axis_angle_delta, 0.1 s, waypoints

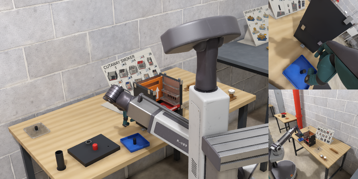R 538 274 107, 0 3 -100, 48 -88 -3, 19, tips 17 22 105, 17 74 105, 6 36 87, -8 31 78, -18 32 70. Base. Camera -898 577 959, 89 -20 -41, -24 -97 -6

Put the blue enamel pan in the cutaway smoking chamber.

position: -1.5 0.4 -5.1; rotation: 0.15 0.07 -0.99 2.5; gripper: 1.9; thumb: 0.0 0.0 0.0; index: 0.0 0.0 0.0; middle: 0.0 0.0 0.0; ring: 0.0 0.0 0.0; little: 0.0 0.0 0.0
base: 0.0 0.0 0.0
